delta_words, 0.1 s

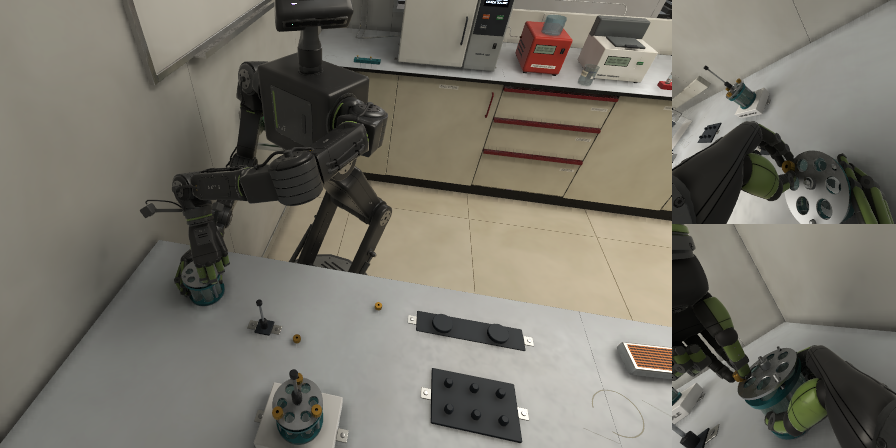R -335 787 601, 44 37 -82, -85 -14 -52, 72, tips 15 9 124, 21 103 125, 4 90 126, -13 92 122, -27 93 108. L -302 723 580, -1 100 0, -38 0 93, 12, tips 15 -32 124, 24 -59 125, 6 -59 125, -10 -40 65, -21 -39 59. Base. Camera 824, 1 69 73, 100 -1 0

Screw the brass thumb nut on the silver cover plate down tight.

R down 1 tipleft 1 close 15t497526497i502489503m500492500r500497500l500500500 L left 1 near 1 cw 20 close 12t501484495i499508498m500507497r500500497l501500497 B500500500
